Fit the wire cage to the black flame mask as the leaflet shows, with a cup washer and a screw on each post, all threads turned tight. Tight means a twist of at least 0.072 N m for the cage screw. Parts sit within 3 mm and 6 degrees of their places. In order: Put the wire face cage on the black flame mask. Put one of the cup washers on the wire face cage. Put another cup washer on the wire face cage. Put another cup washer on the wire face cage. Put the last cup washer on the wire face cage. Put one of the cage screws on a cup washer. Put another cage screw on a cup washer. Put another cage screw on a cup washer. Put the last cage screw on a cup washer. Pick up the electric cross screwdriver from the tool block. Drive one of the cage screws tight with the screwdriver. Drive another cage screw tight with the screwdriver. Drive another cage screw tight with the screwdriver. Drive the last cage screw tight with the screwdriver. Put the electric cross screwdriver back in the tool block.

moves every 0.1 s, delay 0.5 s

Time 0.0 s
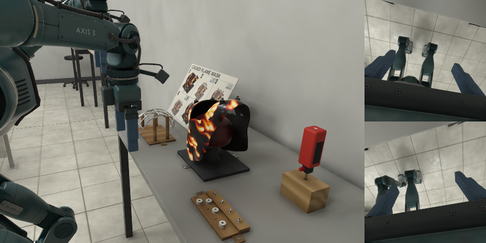C521 R472567390499600500540500408110e433501328 L444539458500600500541500409110e403497519

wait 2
R500499499
R500499497500501500500
R501498495501503500500
R501497494501504500500
R500497493501504499500e493501494
R500496491502504499500e491502493
R500496490502505500500e490505490
R500496489503506500500e490507490
R500496488503507500500e489508489
R499495488503507501500e489509489
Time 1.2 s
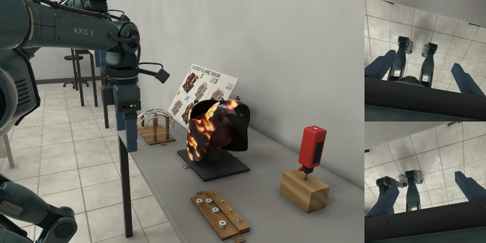C521 R473566388499600501536501407110e431503325 L444539458500600500541500409110e403497519

R498496488504507501500e489511489
R497497489504507501500e489512488
R497498489505507501500e490515488
R497499491505507502500
R496499492506506502500
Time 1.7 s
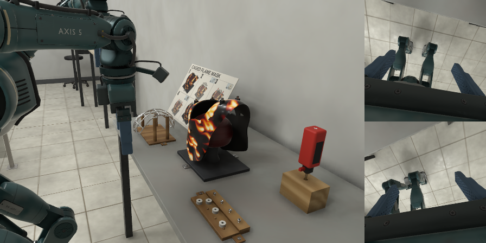C521 R472563382500600506526506404110e425507320 L444539458500600500541500409110e403497519

R496499494506505502500e494521490
R496500497506505503500e497522491
R496501499506504503500e499522493
R496501501507503503500e500523494
R496501504506502503500e504524496
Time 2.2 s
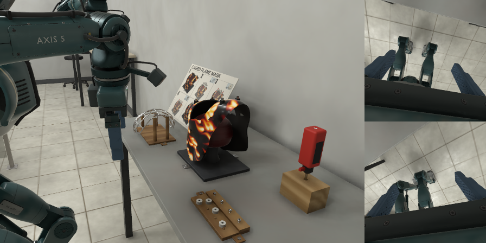C521 R471562377499599515513515402110e419515313 L444539458500600500541500409110e403497519

R496501507506501503500e506522498
R496500508505500504500e509521500
R496499510505498503500e512520502
R497498512504497503500e513518503
R497497514503497502500e515514504
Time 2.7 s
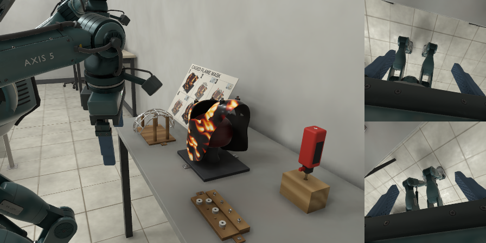C521 R469562376496596528505528404110e419527309 L444539458500600500541500409110e403497519

R497496514502496502500
R497495514501495502500
R497494514500495502500e518506509 Le500500500
R497493515499495500500e517502510
R496490515498495499500e519498512
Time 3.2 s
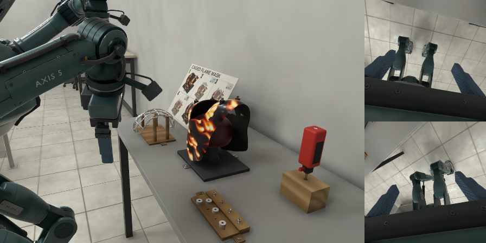C521 R467561381490593536505537407110e425537310 L444539458500600500541500409110e403497519

R496490514496495499500e518495512 Le499499501
R497490511496495499500e516493512
R497489509495495498500e514491511
R497489508495496498500e512488510
R497489507494497497500e511486510
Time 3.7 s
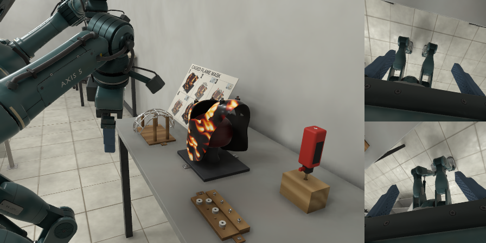C521 R465558389485592536512537408110e435540316 L444539458500600500541500409110e403497519

R498489506494498497500e509485509
R498489504493498497500e508484509
R498489503493498496500e505483507
R498490502494499496500e504483508
R499490501494500496500e502485505
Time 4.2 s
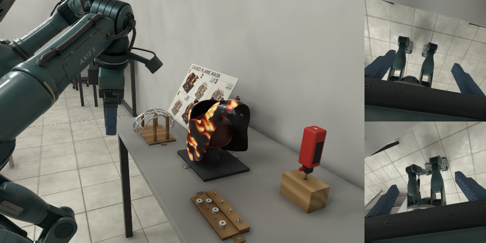C521 R464553394485595526521529406110e442534321 L444539458500600500541500409110e402497519

R499490499494500496500e501485505
R499491499494500497500e500485505
R499492499495501497500e500487505
R499492499496501497500e499488504
R499493498496501497500e499490503
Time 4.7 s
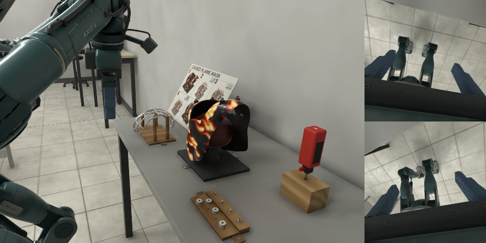C521 R462547396491599514525515404110e445525326 L444539458500600500541500409110e402497519

R499494498496501498500e499491502
R500496499497501498500e499493502
R500497499e498495501
R500498499499500499500
hold
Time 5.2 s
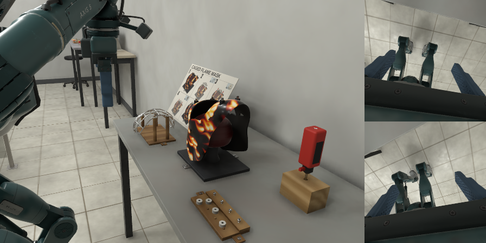C521 R462543395497600504525505403110e445519328 L444539458500600500541500409110e402497519

hold
R500499500
R500496500e500495500 L500496500e501496500
R500489500e500489500 L500489500e501489500
R500482500e500482500 L500482500e500482500
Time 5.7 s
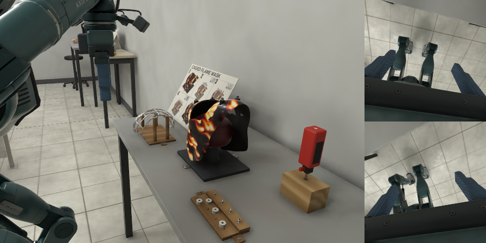C521 R462541395500600500524500403110e444516328 L444539458500600500541500409110e402497519

R500476500e500478501 L500476500e499478499
R500474500e500477501 L500474500e499478499
R500478500e500479501 L500477500e500479499
R500481500e500480500 L500481500e500480500
R500480500e500480500 L500480500e500480500
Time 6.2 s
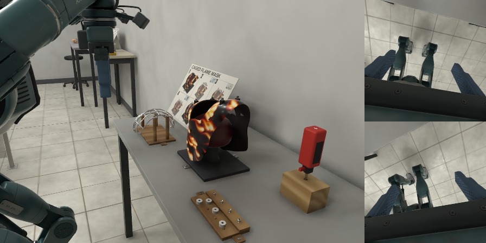C521 R462537395500600500524500403110e445512329 L444535458500600500541500409110e403493519

R500480500e500480500 L500480500e500480500
R500481500e500480500 L500481500e500480500
R500481500e500480500 L500481500e500480500
R500481500e500481500 L500481500e500481501
R500485500e500483499 L500485500e501482502
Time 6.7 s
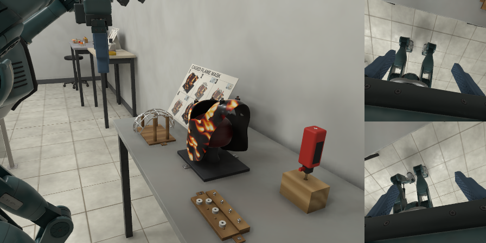C521 R462525395500600500524500403110e444500329 L444523458500600500541500409110e402481519

R500493500e500489498 L500493500e501488502
hold
R500500500
hold
hold
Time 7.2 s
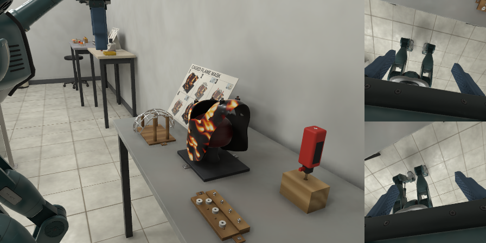C521 R462515395500600500524500403110e445491329 L444513458500600500541500409110e402473519

hold
B505499499
B516498497
B529497494
B541495491
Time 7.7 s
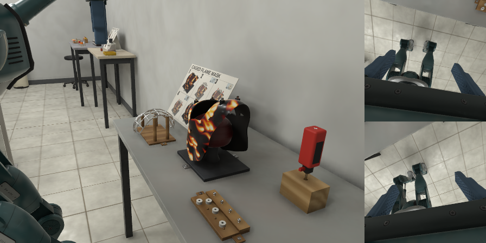C521 R462514395500600500524500403110e444489328 L444512458500600500541500409110e403470519

B550493490
B557492488
B562492487
B564492487
B562492488
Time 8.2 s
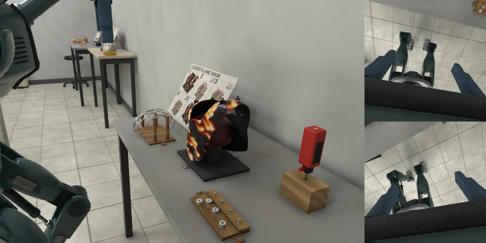C521 R469513396500600500522500403110e453489330 L452511459500600500540500408110e415470521

B557492488
B549493489
B540494491
B529496494
B516498497
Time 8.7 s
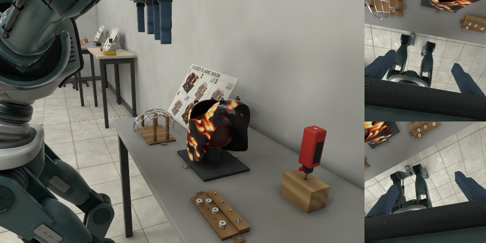C521 R499513400500600500518500402110e481489335 L485512464500600500536500407110e451470528

hold
hold
hold
hold
hold
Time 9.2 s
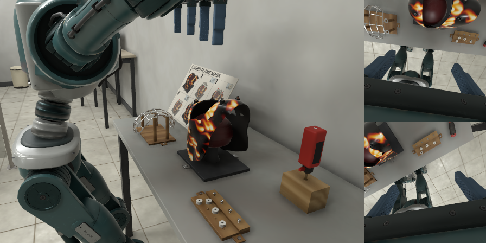C521 R520514401500600500515500401110e497489336 L508512465500600500533500405110e472470530

hold
hold
R501523502500498500460 L493514515500499500460
R503545503500496500460 L486527531500499500460
R503555504500495500460 L483533539500499500460
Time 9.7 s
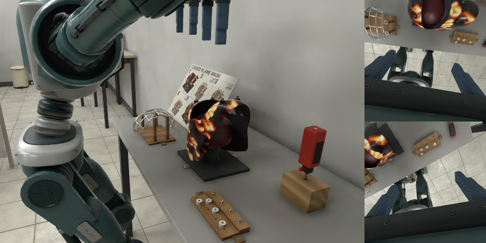C521 R520513401500600500515500401110e496489336 L507512465500600500533500405110e472470530

R502554504500496500460 L483533538500499500460
R502554503500496500460 L483533536500498500464e480516537
R503553504500495500460 L483533536e478516534
R503553504500495500460e502511499 L483533536500499501500
R502554504500496499463 L483533536500498501500
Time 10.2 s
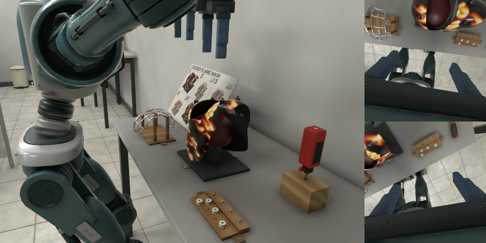C521 R521526402500600500518500402093e497495334 L504519474500600500533500406092e469474542

R502553504500496499500 L484533536
R502553503500495500500 L484534536500499500500
R503553503500495500500 L484534536501499500500
R503554504500495500500e512509508 L484534535501498500500
R502554504501496499500 L484535534500498500500
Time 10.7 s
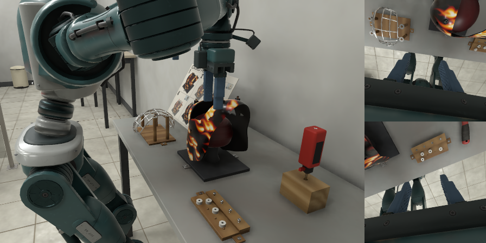C521 R522555404500600500526500404048e498503333 L494537493500600499536500407051e457485561

R502552503501496499500 L485536534
R502550503500496500500 L485536532500499500500
R502547503500496500500 L486535530e466518510
R501538502500497500500 L490532523500499500500e475513506
R501527501500498499500 L493527516501498500500
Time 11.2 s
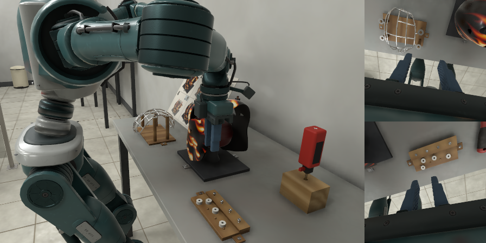C521 R523581406499600499534500406025e503508336 L487554511500600500538500408051e444496572

R501514500 L496516509
R500505500500499500500 L499506503
hold
hold
L504512502
